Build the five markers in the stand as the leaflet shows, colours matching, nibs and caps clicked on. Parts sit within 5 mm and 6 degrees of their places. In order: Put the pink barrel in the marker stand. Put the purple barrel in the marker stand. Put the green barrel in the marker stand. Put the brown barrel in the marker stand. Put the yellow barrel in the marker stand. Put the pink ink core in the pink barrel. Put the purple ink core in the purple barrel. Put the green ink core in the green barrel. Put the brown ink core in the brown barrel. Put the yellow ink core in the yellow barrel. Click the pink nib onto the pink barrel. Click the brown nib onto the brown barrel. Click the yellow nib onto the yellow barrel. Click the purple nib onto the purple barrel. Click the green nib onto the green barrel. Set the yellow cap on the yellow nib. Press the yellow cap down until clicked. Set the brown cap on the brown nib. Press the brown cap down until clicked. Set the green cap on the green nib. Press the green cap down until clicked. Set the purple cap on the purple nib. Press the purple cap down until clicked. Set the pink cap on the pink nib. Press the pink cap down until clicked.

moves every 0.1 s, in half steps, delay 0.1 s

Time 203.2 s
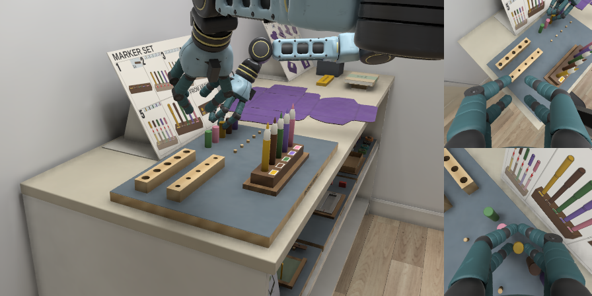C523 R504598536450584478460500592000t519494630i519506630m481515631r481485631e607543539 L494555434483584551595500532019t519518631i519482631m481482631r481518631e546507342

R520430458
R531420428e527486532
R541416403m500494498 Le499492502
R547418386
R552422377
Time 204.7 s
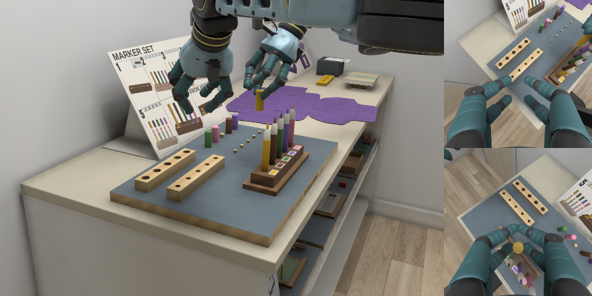C523 R525559476450584479460500592000t519494630i519507630m481515631r481485631e603537539 L494555434483584551595500532019t519518631i519482631m481482631r481518631e546506342

R534490423
R523506453
R514512476
R508512492
hold
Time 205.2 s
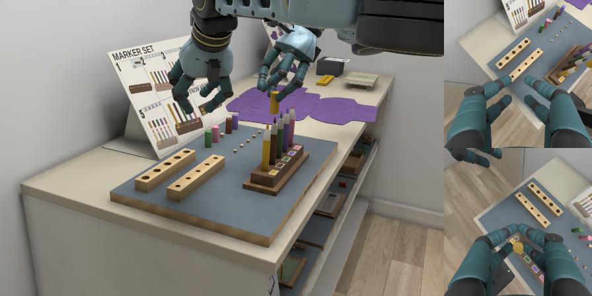C523 R530558464450584478460500592000t519494630i519507630m481515631r481485631e600538534 L494555434483584551595500532019t519518631i519482631m481482631r481518631e546506342

R504506499
hold
hold
hold
R502498501
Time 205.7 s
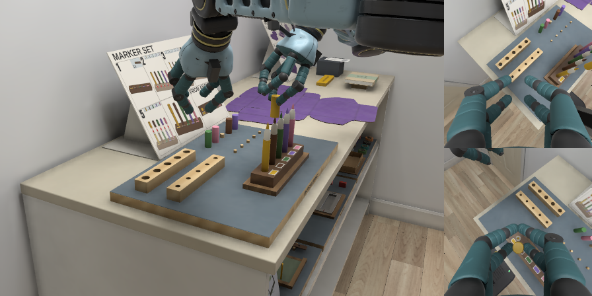C523 R530559464450584478460500592000t519494630i519507630m481515631r481485631e600538534 L494555434483584551595500532019t519518631i519482631m481482631r481518631e546506342

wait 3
R493502496
R484506494
R481510492
R486514493
R493520496
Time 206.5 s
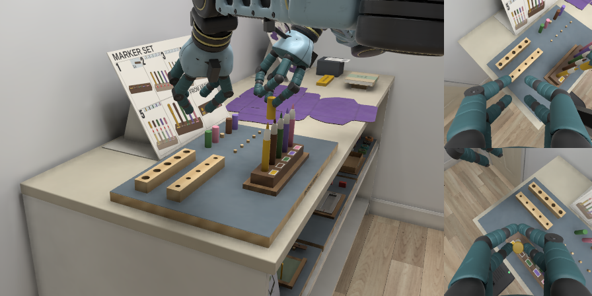C523 R527560463451584478460500592000t519494630i519507630m481515631r481485631e599538533 L494555434483584551595500532019t519518631i519482631m481482631r481518631e546506342

R498526499
R502532499
R502534501
R502534501
R502532501
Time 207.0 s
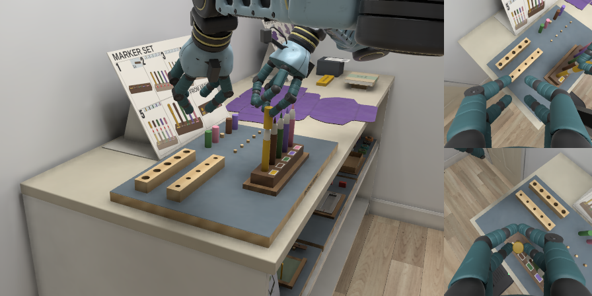C523 R527567462450584478460500592000t519494630i519507630m481515631r481485631e600541532 L494555434483584551595500532019t519518631i519482631m481482631r481518631e546506342

R504528501
R504522501
hold
R502506501
R502502501
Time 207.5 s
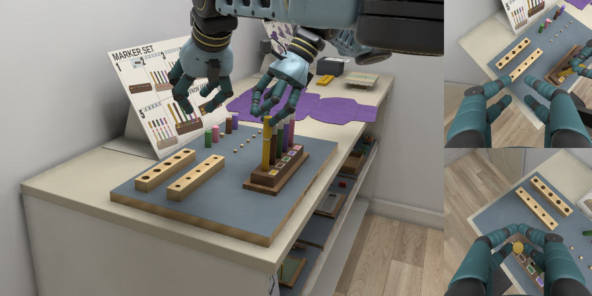C523 R527570462450584478460500592000t519494630i519507630m481515631r481485631e601543532 L494555434483584551595500532019t519518631i519482631m481482631r481518631e546506342

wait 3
Rt500498500i500501500m500497499r500504499
Rt500491500i500508500m500501499r500499499
Rt500487501i500513501m500505500r500495500
Rt500488501i500512501r500495500
Rm500504500r500495500
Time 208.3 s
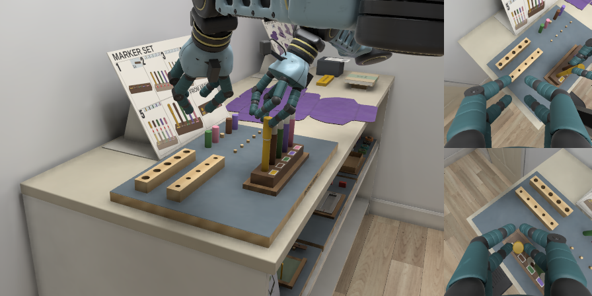C523 R527570462450584478460500592019t519482631i519517631m481519631r481481631e601543532 L494555434483584551595500532019t519518631i519482631m481482631r481518631e546506342

Ri500504500m500502500r500498500
hold
R502498501
R502488501
R502476501e492484502
R504468499
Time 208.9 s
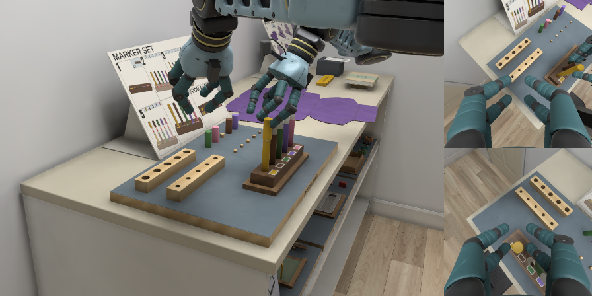C523 R527570462450584478460500592026t519479631i519521631m481521631r481479631e601542532 L494555434483584551595500532019t519518631i519482631m481482631r481518631e546506342

R504466499
hold
R502486501
hold
hold
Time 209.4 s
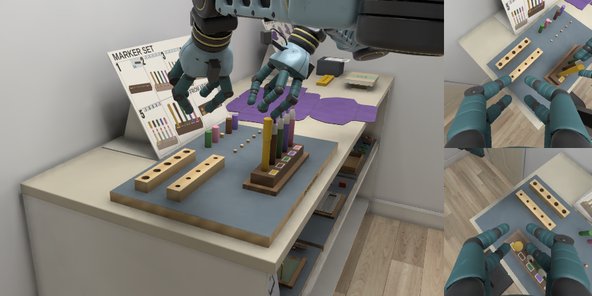C523 R527565462450584478460500592026t519479631i519521631m481521631r481479631e599540532 L494555434483584551595500532019t519518631i519482631m481482631r481518631e546506342

hold
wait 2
Rt500506500i500495500m500495500r500506500
hold
Rt500506500i500495500
Rt500506500i500494500m500495500r500506500
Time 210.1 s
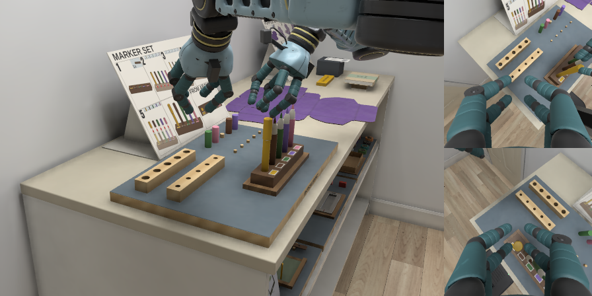C523 R527565462450584478460500592015t519485631i519516631m481516631r481485631e599540532 L494555434483584551595500532019t519518631i519482631m481482631r481518631e546506342

Rt500506500i500495500m500495500r500506500
Rt500506500i500495500m500495500r500506500
Rt500506500i500494500m500495500r500506500
Rt500506500i500494500m500495500r500506500
Ri500494500m500495500r500505500
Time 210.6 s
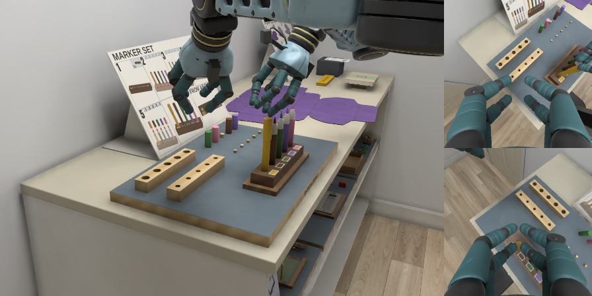C523 R527565462450584478460500592000t519493632i519509631m481510631r481492631e599540532 L494555434483584551595500532019t519518631i519482631m481482631r481518631e546506342

Ri500495500m500495500
R502500501t500503499i500497499m500499500r500502499
R500504500t500504498i500494497m500496498r500506498
R500510500r500505498
R500514500t500504498m500495498r500506498
R500516500t500504498i500493497m500495498
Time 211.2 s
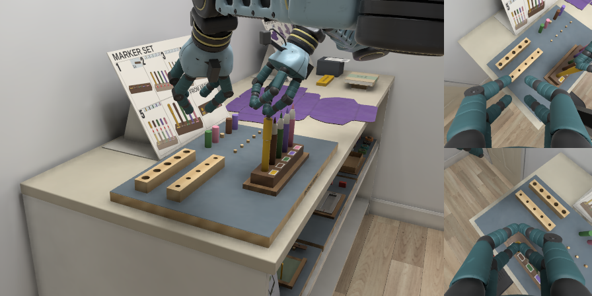C523 R526566462450584478460500592000t519495631i519507632m481508631r481495631e599541532 L494555434483584551595500532019t519518631i519482631m481482631r481518631e546506342

R502516499r500506497
R502518499t500505498i500494497
R500520500r500505498
R501520502
Rt500504498r500503499
